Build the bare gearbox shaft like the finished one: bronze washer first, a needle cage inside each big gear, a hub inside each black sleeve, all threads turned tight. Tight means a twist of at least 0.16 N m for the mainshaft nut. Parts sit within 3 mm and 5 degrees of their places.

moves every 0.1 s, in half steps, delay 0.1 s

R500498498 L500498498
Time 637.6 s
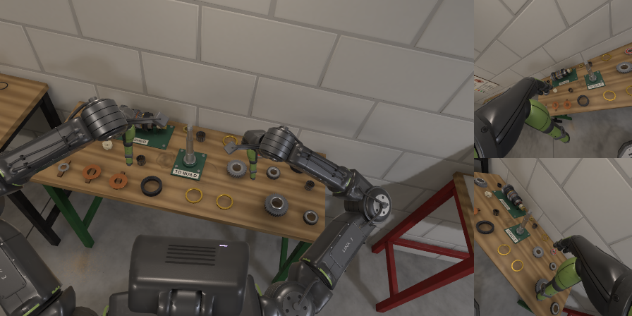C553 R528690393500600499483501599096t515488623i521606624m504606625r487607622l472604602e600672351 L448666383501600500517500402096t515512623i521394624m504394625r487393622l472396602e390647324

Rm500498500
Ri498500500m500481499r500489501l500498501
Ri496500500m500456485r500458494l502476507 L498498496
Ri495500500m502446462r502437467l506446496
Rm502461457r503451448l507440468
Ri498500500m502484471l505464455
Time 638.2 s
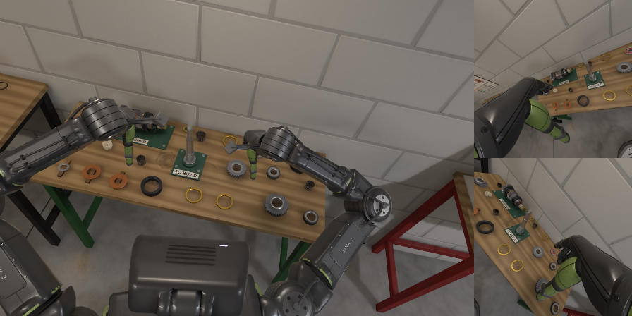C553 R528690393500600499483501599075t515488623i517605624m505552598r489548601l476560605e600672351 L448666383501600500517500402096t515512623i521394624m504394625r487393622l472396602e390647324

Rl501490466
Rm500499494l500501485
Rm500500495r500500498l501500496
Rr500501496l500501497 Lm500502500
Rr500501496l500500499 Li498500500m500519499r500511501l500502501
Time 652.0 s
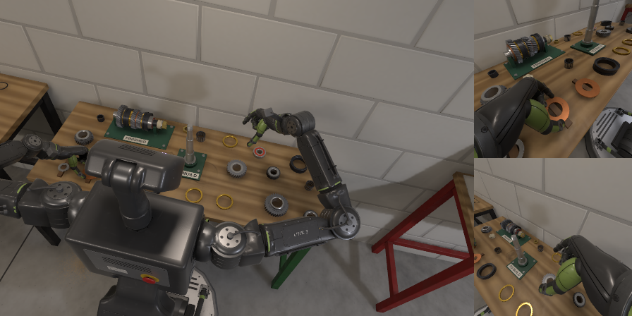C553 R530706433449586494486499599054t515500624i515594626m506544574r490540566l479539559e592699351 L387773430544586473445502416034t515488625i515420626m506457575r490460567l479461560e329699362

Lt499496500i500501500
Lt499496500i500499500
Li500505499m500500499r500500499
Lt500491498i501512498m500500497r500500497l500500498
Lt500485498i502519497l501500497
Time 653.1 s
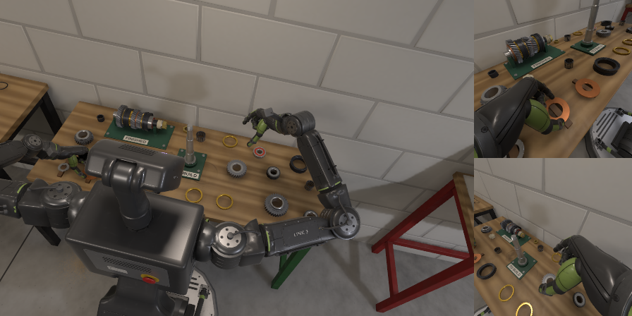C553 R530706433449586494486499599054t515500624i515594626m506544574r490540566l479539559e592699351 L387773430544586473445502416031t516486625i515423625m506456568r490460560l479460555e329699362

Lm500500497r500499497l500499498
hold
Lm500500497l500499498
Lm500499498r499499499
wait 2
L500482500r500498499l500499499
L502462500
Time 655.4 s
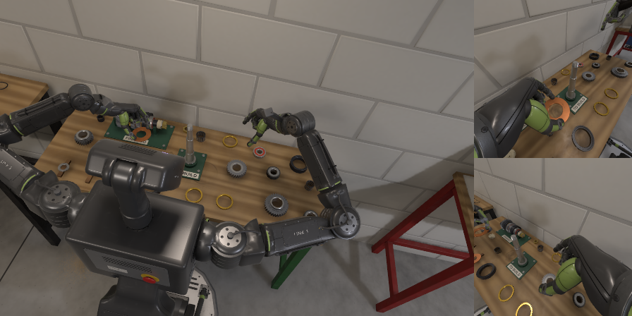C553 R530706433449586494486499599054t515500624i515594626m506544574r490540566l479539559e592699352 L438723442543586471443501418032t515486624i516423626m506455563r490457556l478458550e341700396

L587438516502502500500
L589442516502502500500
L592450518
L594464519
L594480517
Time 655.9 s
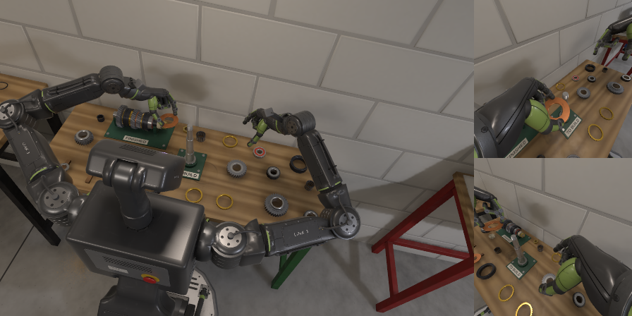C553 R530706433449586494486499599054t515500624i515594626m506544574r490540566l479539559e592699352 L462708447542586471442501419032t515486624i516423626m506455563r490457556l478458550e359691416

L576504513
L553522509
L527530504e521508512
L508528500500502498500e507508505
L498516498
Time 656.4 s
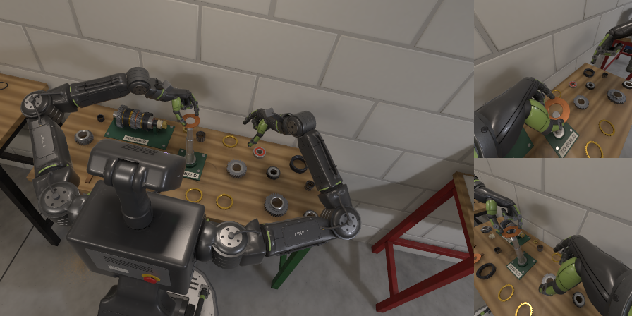C553 R531706433449586494486499599054t515500624i515594626m506544574r490540566l479539559e592699351 L480711451542586471442501419032t515486624i516423626m506455563r490457556l478458550e374689425

hold
L498498498502500500500
hold
hold
hold
hold
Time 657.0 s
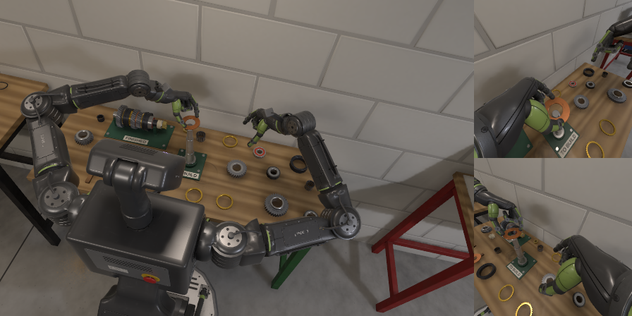C553 R531706433449586494486499599054t515500624i515594626m506544574r490540566l479539559e592699351 L480712451543586471441502419032t515486624i516423626m506455563r490457556l478458550e374690425

hold
L495496497
L493496497
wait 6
L500500498501500506500
L502508498502500512500
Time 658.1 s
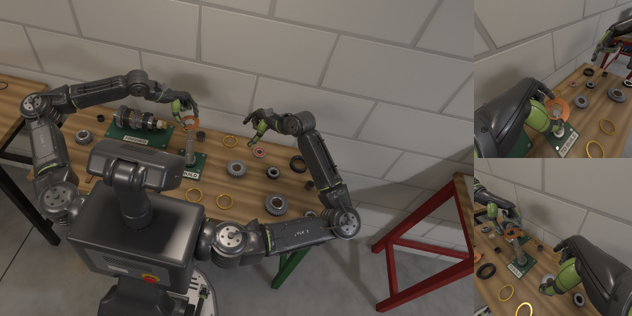C553 R530706433449586494486499599054t515500624i515594626m506544574r490540566l479539559e592699351 L480712451543586471441502419032t515486624i516423626m506455563r490457556l478458550e373690425

L502534498
L500562498501500504500
L498580498
L498584498
L497588496e494538499
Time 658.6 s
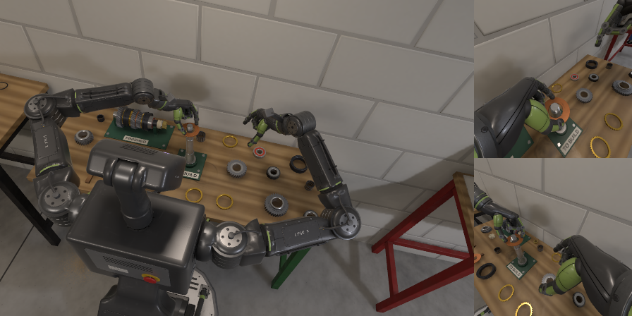C553 R531706433449586494486499599054t515500624i515594626m506544574r490540566l479539559e592699351 L480724451537588472441499419032t515486624i516423626m506455563r490457556l478458550e374694426

L497586496e496534499
L498582498
L497574496
L498554498
L498536498
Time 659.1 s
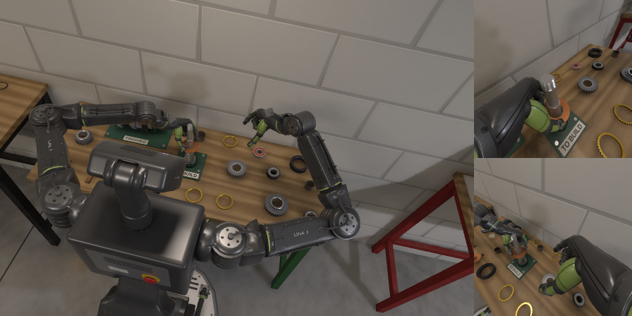C553 R531706433449586494486499599054t515500624i515594626m506544574r490540566l479539559e592699352 L480747451537588472441499419032t515486624i516423626m506455563r490457556l478458550e374704426

L500516498
hold
hold
hold
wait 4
L498498498
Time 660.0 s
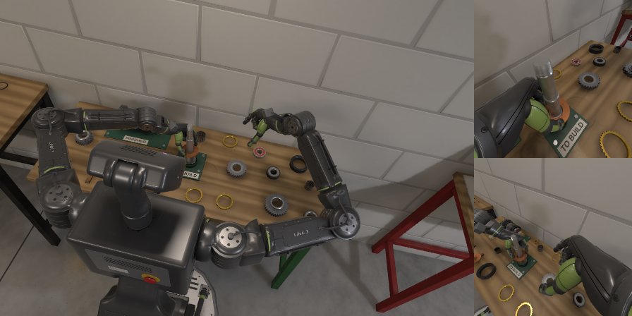C553 R530706433449586494486499599054t515500624i515594626m506544574r490540566l479539559e592699352 L480752451537588472441499419032t515486624i516423626m506455563r490457556l478458550e374707426

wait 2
L498500500
L498502500
R498498498 L498504498
L498506498
L498506498
L498504498
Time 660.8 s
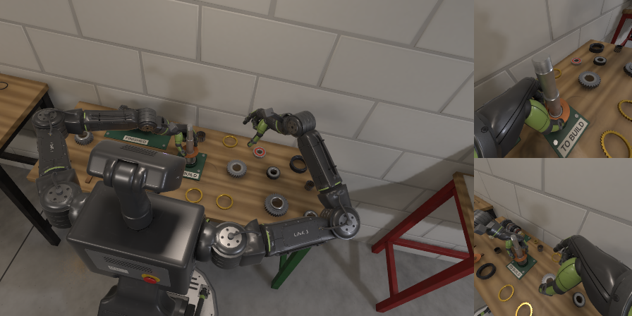C553 R530706433449586494486499599054t515500624i515594626m506544574r490540566l479539559e592699352 L480754451537588472441499419032t515486624i516423626m506455563r490457556l478458550e374708425

L498502498
hold
hold
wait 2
L498510498
L500524498
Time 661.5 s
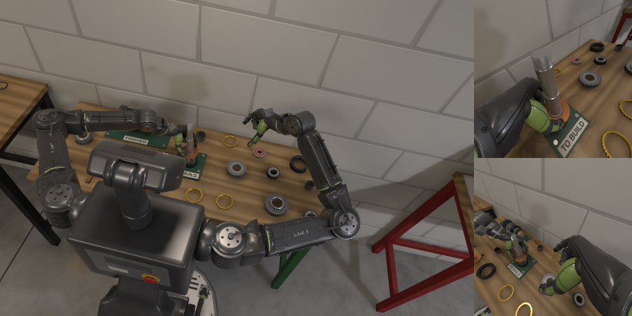C553 R530706433449586494486499599054t515500624i515594626m506544574r490540566l479539559e592699352 L480755451537588472441499419032t515486624i516423626m506455563r490457556l478458550e374708425

L500538498
L498542498e502516498
L497536496
L500524498
L500512498
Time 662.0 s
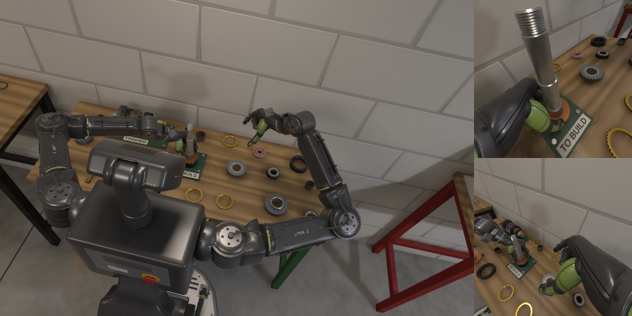C553 R530706433449586494486499599054t515500624i515594626m506544574r490540566l479539559e592698351 L480764451537588472441499419032t515486624i516423626m506455563r490457556l478458550e374712425

hold
L498498498
hold
hold
Lt501484498i501516497r500500501l500500501
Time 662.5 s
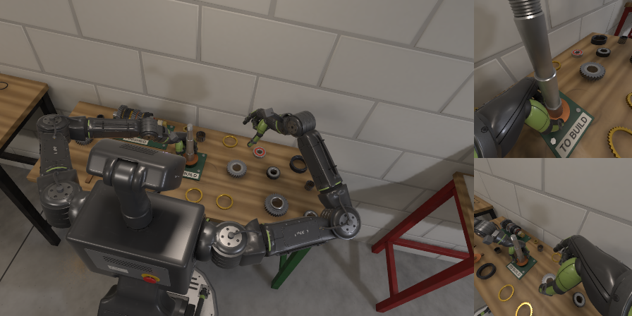C553 R530706433449586494486499599054t515500624i515594626m506544574r490540566l479539559e592699351 L480766451537588472441499419032t515486624i516423626m506455563r490457556l478458550e375713425

Lt501494499i500506499m500501505r500501502l501502503
Lt501504500i500494500m500499507r500501505l501503505
Lt500508500i499490500m500501510r500502505l501502507
Lt500509500i499489500m500500506
Lt500505500i500495500m500501504r500500502
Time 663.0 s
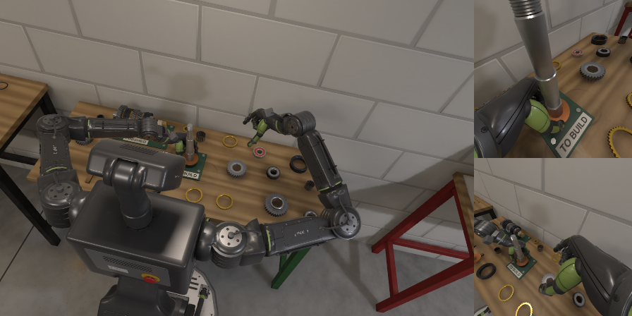C553 R530706433449586494486499599054t515500624i515594626m506544574r490540566l479539559e592699351 L480766451537588472441499419040t515491625i515415626m506456572r490459561l479461557e375713425

Lm500500502r500500502l500500502
Lm500500502r500500502
L499498496r500500502
Lr500500502
hold
Lr500501501
Lr500501501
R495502503t500513500i500490500 L495494503
R486512513 L482486512
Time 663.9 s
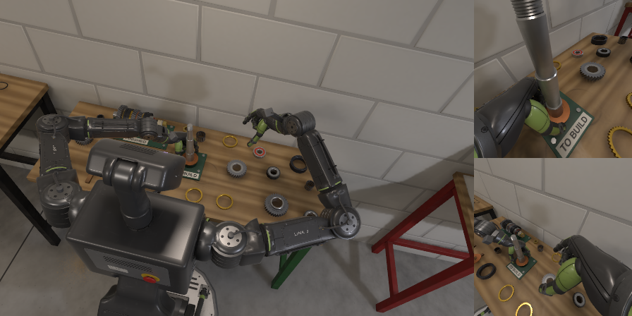C553 R530706433449586494486499599053t515500624i515594626m506544574r490540566l479539559e592699351 L480766451537588472441499419045t515494624i515413626m506456575r490460566l478461560e374713425

R475528528t500505500i500490500 L465472526
R462542545500498500500t500503500i500497500 L447458538m500500499
R453552557t500499500i500501500 L440440543t500496500i500509500
R448560564500498500500t501513499i501489499m500500499r500500499l500500499 L443424541
R448562564500498500500t500502500i500498500m500500501r500499500l501500500 L458416525500500498500t500496500i500503500
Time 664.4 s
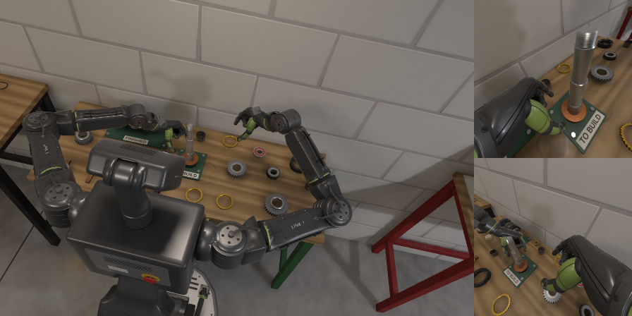C553 R522717444449586493484499599038t515511624i515584626m506544574r490540566l479539559e589702360 L468755459537588472442499419040t515492624i515418626m506456574r490460566l478461560e368708422

R448562564t501518497i501482497m500500499r500500499l500500499 L473418508500498498500t500496500i500502500e477464488
R450560564502498500500t500495500i500504500m500500501r500500501l500500501 L465430491500498498500t500496500e470466482
R450560564e459520560 L444446477500498498500t500496500
R448560564i499510501 L420466468500498498500t500498500i500504499
R446560564502498500500 L406482460499498496500t500498500i500500499
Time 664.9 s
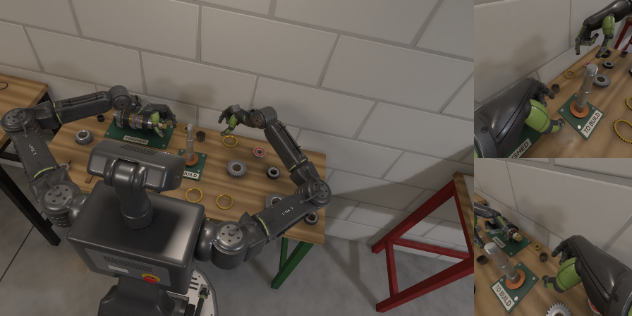C553 R508734462449586492482499598032t515514624i515580625m506544575r490540566l478539560e579708377 L456737459540588472443500418032t515486624i515422626m506456574r490460566l478461560e359700416

R448564564500498500500t500499500 L400500460t500499500i500499500
R450562564 L402510461499498496500
R455562560502500500500 L419526466
R462564551502498500500 L446542475498500498500
R471562539 L470560484498500498500
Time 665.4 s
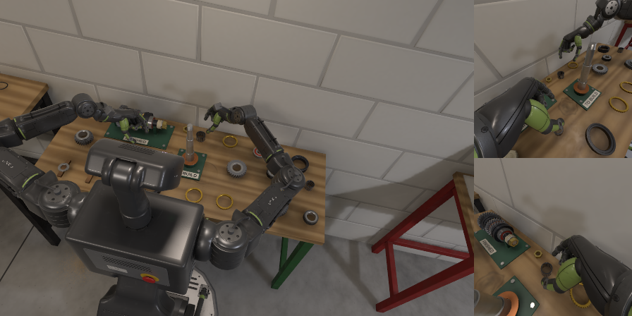C553 R495751479450586491480499598035t515512624i515581626m506544575r490540566l478539560e564716392 L432741449543586473444502417031t515485624i515421626m506456574r490460566l478461560e340702396

R485560526 L491574494
R494552511 L500576498
R498538502 L504570497
R500522498 L503556495
L501540496
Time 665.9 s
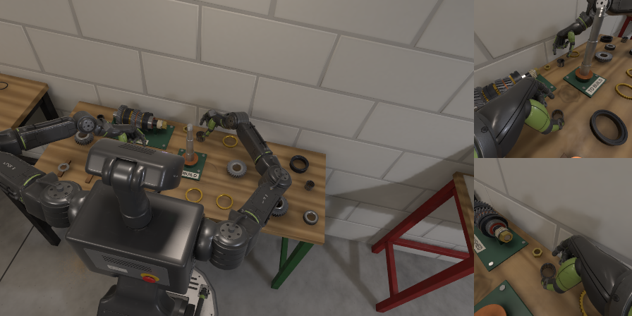C553 R491765484450586490479499598035t515512624i515581626m506544575r490540566l478539560e555723396 L430760448543586472444501417031t515485624i515421626m506456574r490460566l478461560e339706393

L500524498500498500500
hold
L502500498
hold
hold
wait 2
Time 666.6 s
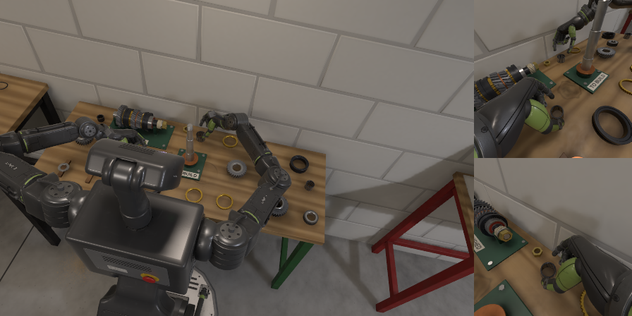C553 R491766484450586491480499598035t515512624i515581626m506544575r490540566l478539560e555724396 L430764448544586473445501416031t515485624i515421626m506456574r490460566l478461560e339708393

R504496499 L504496499
L506496499
hold
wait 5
R498510498
R496522499e492506502
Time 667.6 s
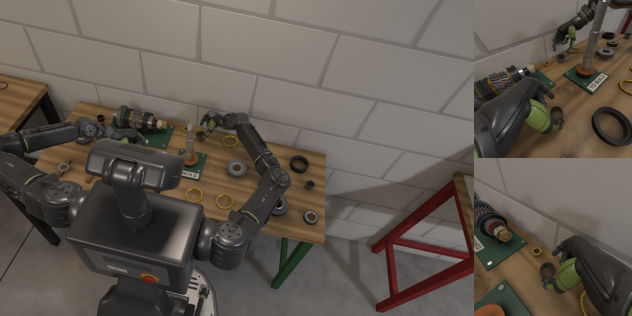C553 R491766484450586491480499598035t515512624i515581626m506544575r490540566l478539560e555724396 L430764448544586473445501416031t515485624i515421626m506456574r490460566l478461560e339708394

R495532497e490510502
R498534498e490514500
R500532498
R502522498
R502510498
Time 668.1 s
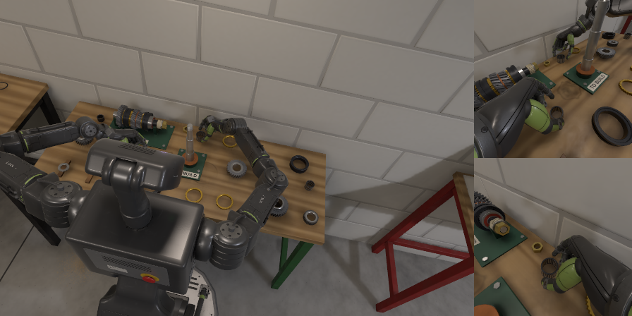C553 R490774484450586490479499598035t515512624i515581626m506544575r490540566l478539560e553727396 L430764448544586473445501416031t515485624i515421626m506456574r490460566l478461560e339708394

hold
hold
Rt500506500i500495500
hold
Ri500495500
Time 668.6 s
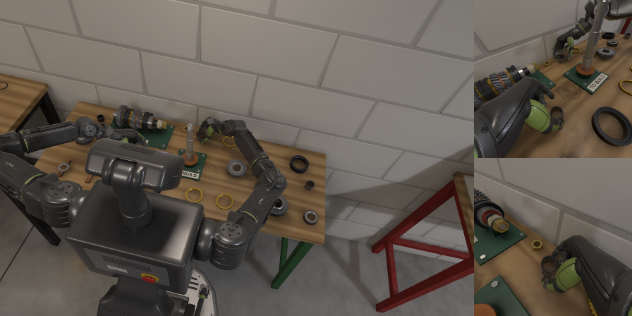C553 R490776484450586491480499598031t515515624i515579626m506544575r490540566l478539560e552728396 L430764448544586473445501416031t515485624i515421626m506456574r490460566l478461560e339708394

Rt500504500i500494500
Ri500494500
Rt500503500i500494500
Rt500499500i500498499
Rt500504500i501495499m500500499r500500499l500500499
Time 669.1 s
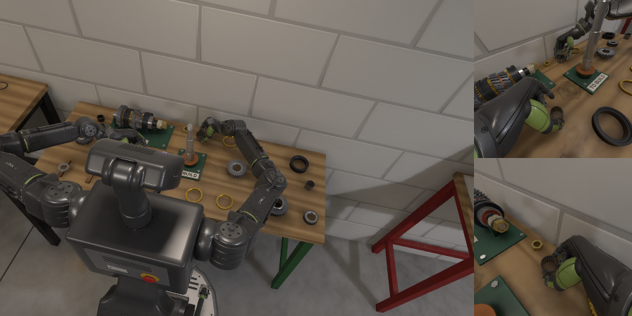C553 R490775484450586491480499598024t515519624i515573626m506544575r490540566l478539560e552728396 L430764448544586473445501416031t515485624i515421626m506456574r490460566l478461560e339708394

Rt500507499i501492498m500500497r500500497l501500497
Rt500508499
Rm500500497r500500497l501501497
Rm500500497r500500497
Rm500500497r500500497l500500498
R500494498m500500497r500500497l500500498
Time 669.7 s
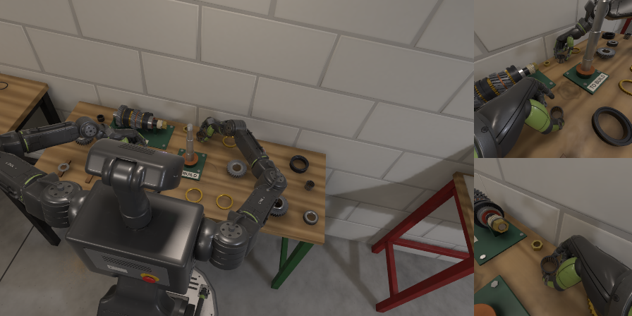C553 R490775484450586491480499598023t515519624i515571625m506544570r490540562l479540556e552728396 L430764448544586473445501416031t515485624i515421626m506456574r490460566l478461560e339708394

R500480498
R499460496t501508499m500500497r500501498l500501498
R501434494
R500414490
R498398482m500501499r499501499l500501499
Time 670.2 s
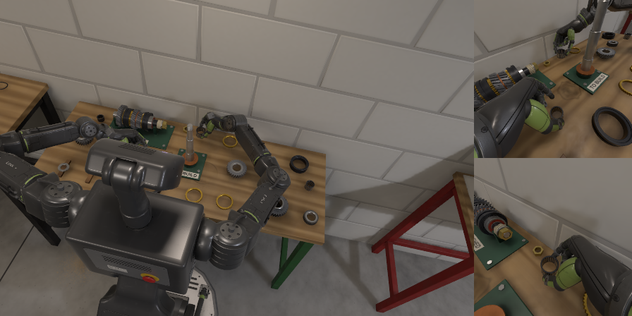C553 R490768483450586491480499598023t515519624i515571625m506544566r490541559l479541553e554724396 L430764448544586473445501416031t515485624i515421626m506456574r490460566l478461560e339708394

R497394474500498500500e526448499
R493394469e524448497
R493396467498498502500e522448495
R493396465498496502500
R493396465
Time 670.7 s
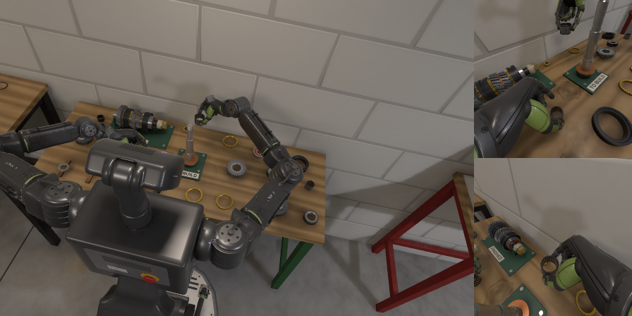C553 R489738477449586490479499598023t515519624i515571625m506545565r490542558l478542552e561711395 L430764448544586473445501416031t515485624i515421626m506456574r490460566l478461560e339708394

R493396465500498500500
R494398460500498500500
R490404453500496500500
R488414443e512454489
R486440431500498500500e521466481
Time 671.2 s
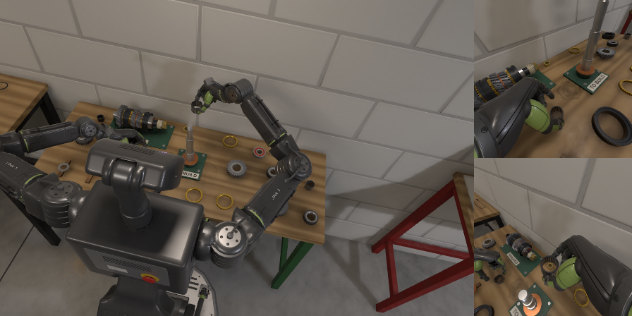C553 R486714468450586489477499597023t515519624i515571625m506545565r490542558l478542552e564699394 L430764448544586473445501416031t515485624i515421626m506456574r490460566l478461560e339708394

R484470426500498500500e524486479
R488502433e524502479
R491524447e521510481
R493532467 L502498498
R497526486
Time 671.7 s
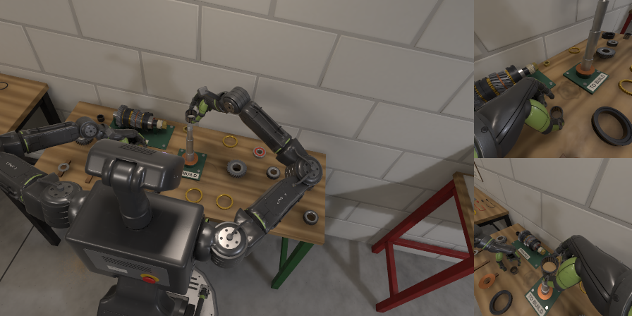C553 R482710450450586489476498597023t515519624i515571625m506545565r490542558l478542552e570695388 L430764448544586473445501416031t515485624i515421626m506456574r490460566l478461560e340708394

R501516496
R502504498
hold
hold
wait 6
R502510498498500500500
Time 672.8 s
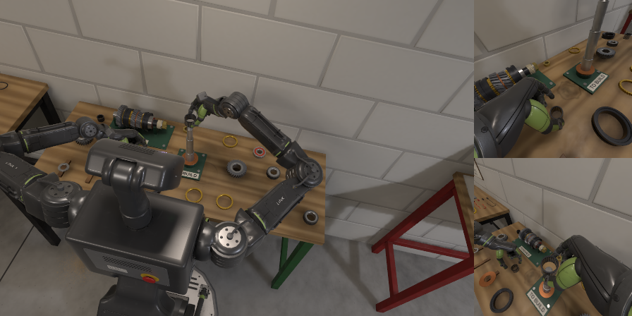C553 R482713449450586489476499597023t515519624i515571625m506545565r490542558l478542552e571697388 L430764448544586473445501416031t515485624i515421626m506456574r490460566l478461560e339708394

R502526498
R502548498498500500500
R502566498
R504576497
R504580499e506534491
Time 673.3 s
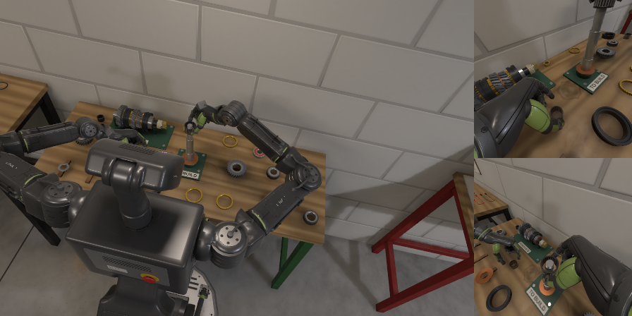C553 R482725449450586487476500597023t515519624i515571625m506545565r490542558l478542552e572703387 L430764448544586473445501416031t515485624i515421626m506456574r490460566l478461560e339708394

R502580498
R502580498
R502574498
R502566500
R502548500
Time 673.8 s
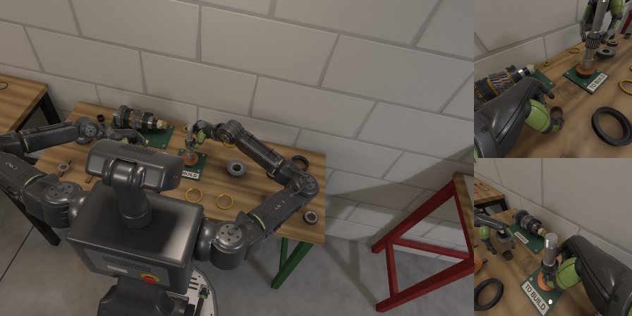C553 R482746449450585487475500597023t515519624i515571625m506545565r490542558l478542552e573713384 L430764448544586473445501416031t515485624i515421626m506456574r490460566l478461560e339708394

R502530498
R502514498
hold
hold
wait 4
R498504498
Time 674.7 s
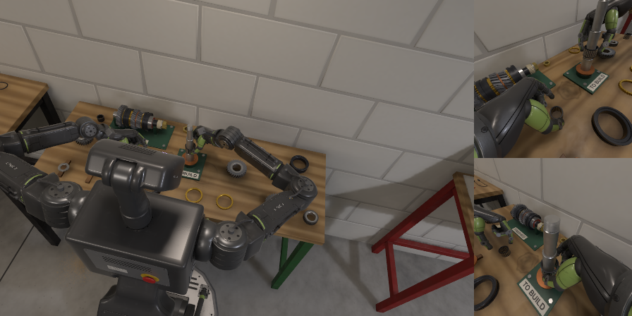C553 R482753449450585487476500597023t515519624i515571625m506545565r490542558l478542552e573717384 L430764448544586473445501416031t515485624i515421626m506456574r490460566l478461560e339708394

R496510499
R498518498
R502522498
R502534498
R502546498
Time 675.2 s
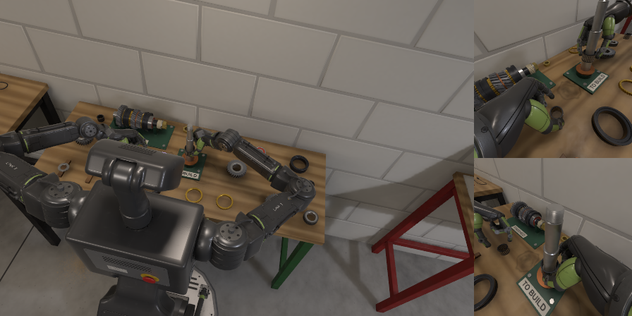C553 R481756449450585487475500597023t515519624i515571625m506545565r490542558l478542552e572719384 L430764448544586473445501416031t515485624i515421626m506456574r490460566l478461560e339708394

R502544498
R502532498
R502516498
Re498496502
hold
